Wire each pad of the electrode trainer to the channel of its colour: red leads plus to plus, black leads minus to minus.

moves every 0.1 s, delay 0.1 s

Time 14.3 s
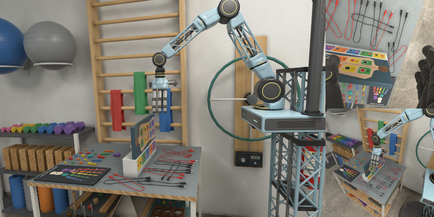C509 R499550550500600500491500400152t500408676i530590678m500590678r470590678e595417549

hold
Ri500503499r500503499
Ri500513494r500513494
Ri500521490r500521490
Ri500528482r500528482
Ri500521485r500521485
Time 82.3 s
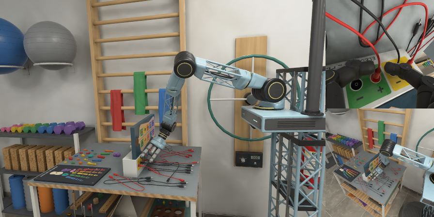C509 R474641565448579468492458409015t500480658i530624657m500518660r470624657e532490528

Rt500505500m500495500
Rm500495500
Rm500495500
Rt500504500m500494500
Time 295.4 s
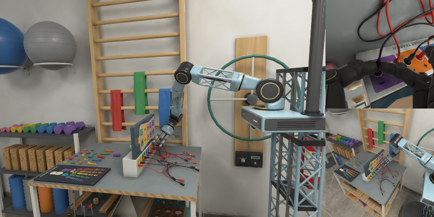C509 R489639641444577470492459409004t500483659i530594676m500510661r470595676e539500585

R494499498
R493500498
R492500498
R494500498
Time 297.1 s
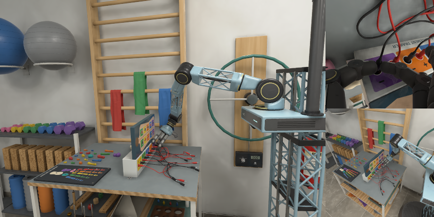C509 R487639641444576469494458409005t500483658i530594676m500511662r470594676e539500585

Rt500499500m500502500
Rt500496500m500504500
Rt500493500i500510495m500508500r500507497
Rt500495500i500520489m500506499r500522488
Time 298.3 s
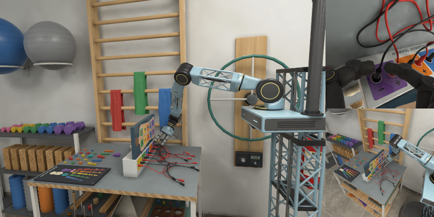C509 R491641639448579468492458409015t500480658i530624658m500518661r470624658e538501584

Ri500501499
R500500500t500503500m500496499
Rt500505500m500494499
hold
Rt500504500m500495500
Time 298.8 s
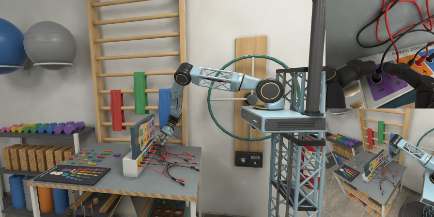C509 R490641639448579468492458409007t500483658i530625657m500513660r470623659e538501584

Rt500504500m500495500
hold
Rt500502498i500499501m500495497r500501499
Rt500510493i500495504m500483489r500498501
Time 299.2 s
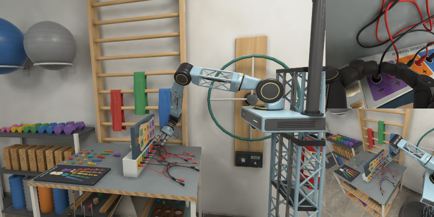C509 R491641639448579468492458409002t500486658i530625657m500511660r470623659e538501584

Rt500517488i500493506m500473480r500495504
Rt500519487i500493506m500471478r500492506
R498499500t500518488i500492506r500493505
R495499501i500492506m500472480r500495503
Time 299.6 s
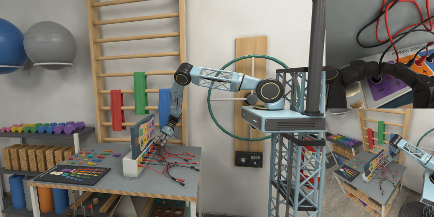C509 R490641639448579468492458409000t500487656i530617663m500509658r470610669e538501584

R492498501i500492506r500499501
R489498502t500517489i500492505r500501499
R488499501i500492505
R487499501i500493504
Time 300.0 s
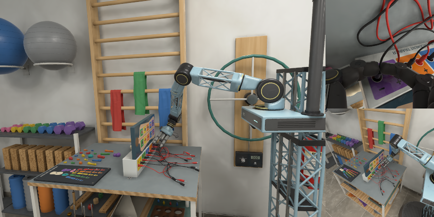C509 R490641640448579468492458410000t500488656i530608670m500509658r470606672e538502584

R486498501t500517490i500492504r500503498
R486498501
R491498501i500494503
R496498500i500494503
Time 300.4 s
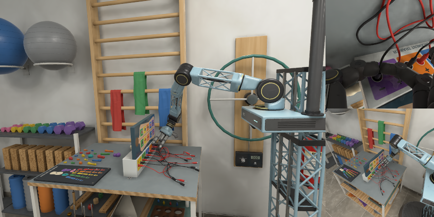C509 R488641640448579468492458410000t500488656i530600674m500509658r470604673e538502584

R499498500
R502498499
R503499499
hold
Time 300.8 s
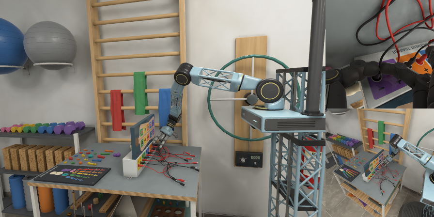C509 R489641639448579468492458409000t500487656i530595676m500509659r470604673e538501584

hold
hold
Rt500516490i500502499m500474482r500505496
Rt500507495i500514492m500487491
Rt500496500i500522487m500503499r500513490
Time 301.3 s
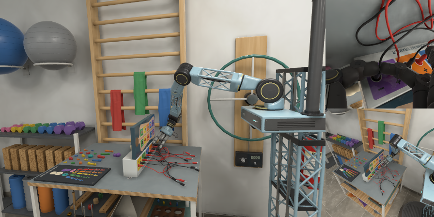C509 R489641639448579468492458409000t500487656i530596676m500509659r470604673e538501584

Rt500492501m500509501r500522483
Rt500492501i500516489m500511501
Rt500493502i500511491m500509502r500515488
Rt500497501i500508493m500504501r500505496
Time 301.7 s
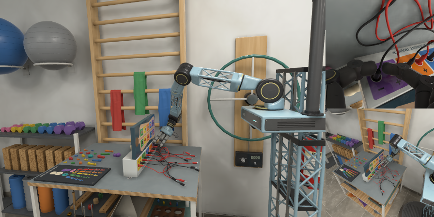C509 R490641639448579468492458409014t500480657i530619662m500517659r470622659e538501584

Rm500500501r500501499
R504497498t500501500
R509492496500499500500
R519486490500496500500m500499500
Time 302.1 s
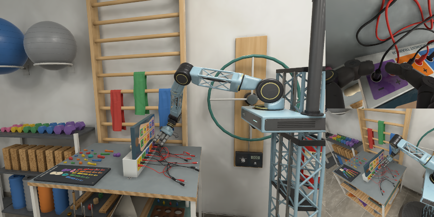C509 R490640639448579468492458409017t500479658i530624657m500519661r470623658e538500584

R530482481501492499500
R536484470502487499500
R537490459502481499500
R535496452503476499500e495489475
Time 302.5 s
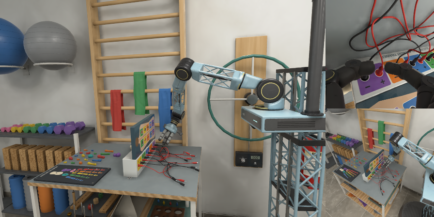C509 R502634630453580463504460408016t500479658i530625657m500518661r470623658e539491578

R531499449503474499500e493492470
R525499446503472499500
R519500445503470500500r500502498
R513501445504469500500
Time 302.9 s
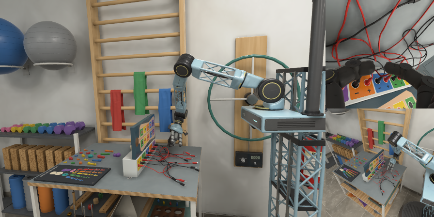C509 R514633609468582453537465414016t500479658i530625657m500518661r470623658e536487566

R509501445504469501500
R507500445504468501500
R505500445504468501500
R504500445503468501500
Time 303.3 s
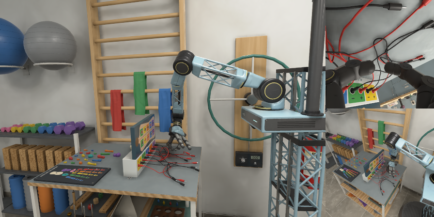C509 R518634587488585448570471435016t500479658i530625657m500518661r470623659e535484549

R503500444503469502500e500495449
R503500445503469503500e502496449
R503502446503469503500
R503503446502469503500
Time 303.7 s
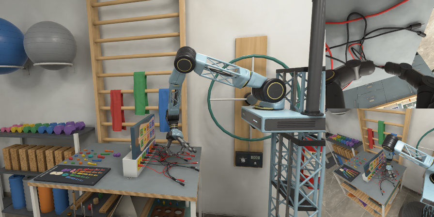C509 R520634565507587452592476470016t500479658i530625657m500518661r470623659e535482529

R503505446501469503500
R503505446501470504500
R503506446501470504500
R503506446500470504500
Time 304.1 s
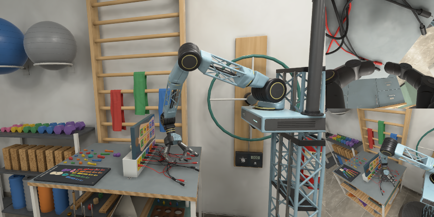C509 R522636544522589460598482511016t500479658i530625657m500518661r470623659e539480510

R503506446500469504500e514500454
R503506449500471504500e515500456
R503507454499474504500e514501462
R502507464499480503500
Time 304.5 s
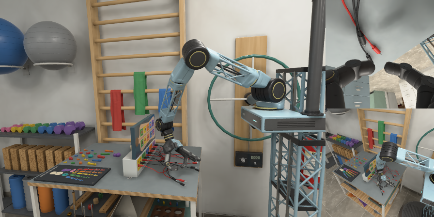C509 R523638523531590471585487550016t500479658i530625657m500518661r470623659e544480493

R501505476499487502500
R501502487500493501500
R501501495
hold
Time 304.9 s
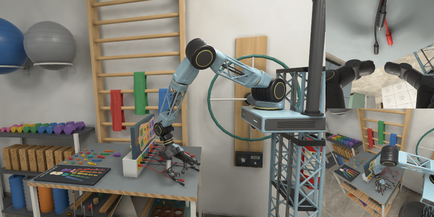C509 R524640514534591476576489564016t500479658i530625657m500518661r470623659e546480488

hold
hold
R494504507496500498500
R489509513493501495500
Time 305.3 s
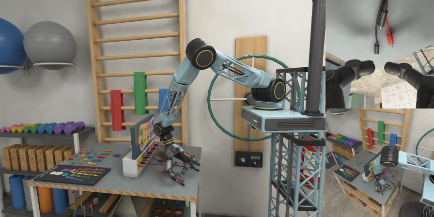C509 R524640514534591476576489565016t500479658i530625657m500518661r470623659e546480488

R485518518492502493500
R487524516492502494500
R492525510495501496500
R497521505
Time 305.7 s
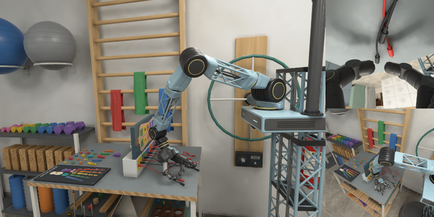C509 R519646519540585467576490564016t500479658i530625657m500518661r470623659e538491499

R503514497
R507508492
R510505489
R512504487
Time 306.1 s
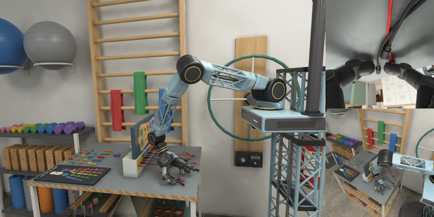C509 R520653519541584465576490564014t500479658i530625657m500517659r470623659e536497500

R511502487
R509502490
R505502494m500502501
hold
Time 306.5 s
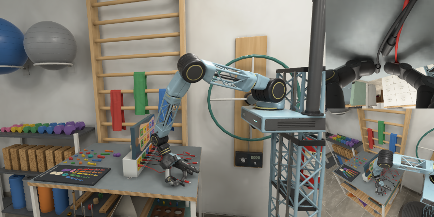C509 R523653515541584465576490564014t500480657i530625657m500518660r470623659e537496498

Rm500501500
Rt500498502
hold
Rt500498503
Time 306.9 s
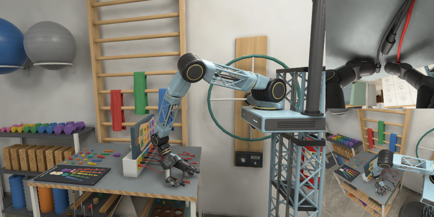C509 R523654514541584465576490564014t500481656i530625657m500518660r470623659e537495498

Rt500497503
hold
R502499499t500497503
R502490499
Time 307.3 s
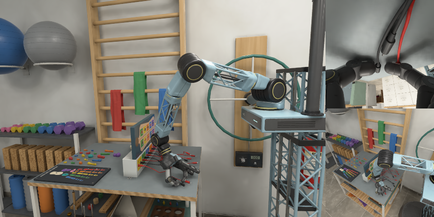C509 R523653514541584465576490564015t500481657i530625657m500519660r470623659e537495498

R502484498t500497503
R502487496t500499500
R503497494t500501499
R502507495m500499500
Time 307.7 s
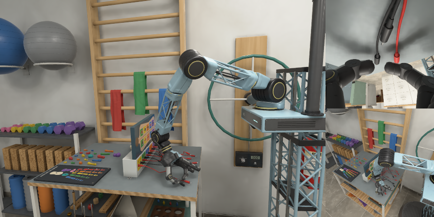C509 R524649513541584465576490564017t500478659i530625657m500519660r470623659e539491496

R501512498t500501499
R501512500
R500509501
R500505501
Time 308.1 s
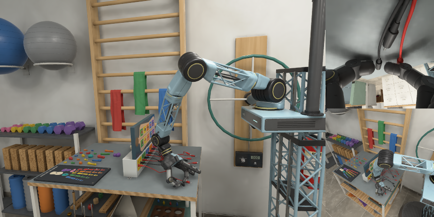C509 R524653512541584465576490564015t500480658i530625657m500518660r470623659e538495496

hold
Rm500501500
hold
hold
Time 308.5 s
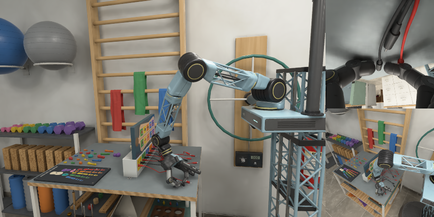C509 R524653512541584465576490564014t500480657i530625657m500518660r470623659e538495496

R500501503
R499500504
R499501504
R500502502t500499501
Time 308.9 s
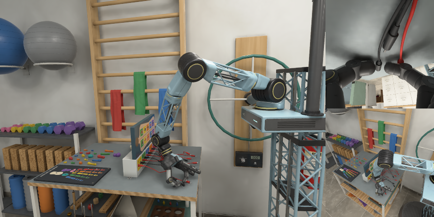C509 R524653513541584465576490564015t500480657i530625657m500518660r470623659e537495497

hold
R500503501t500502501m500498500r500502498
Rt500504500m500495500
hold
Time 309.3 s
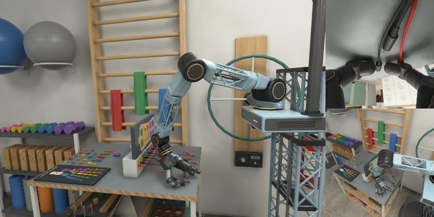C509 R524653513541584465576490564013t500481657i530625657m500518660r470623659e537495497

Rt500504500m500495500
Rt500503501m500496501
Rt500499501m500496501
Rt500499500i500499501m500499499r500502498
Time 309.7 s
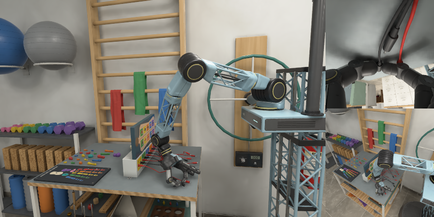C509 R524653513541584465576490564005t500484657i530625657m500513661r470622660e537495497

Rt500500499i500494505m500496497r500499501
R501501500t500501499i500493506m500497497r500495504
R501497500t500502499i500492506m500496498r500493505
R501493500i500492506m500496499r500493505
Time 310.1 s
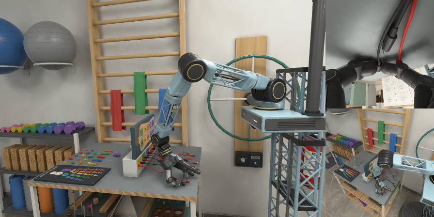C509 R524653513541584465576489564005t500483657i530620661m500512659r470617663e537495497

R500489500i500492506m500497499r500492505
R500489501t500502500i500492505m500498500r500492505
Ri500493505r500494504
R500498500i500496503r500498501
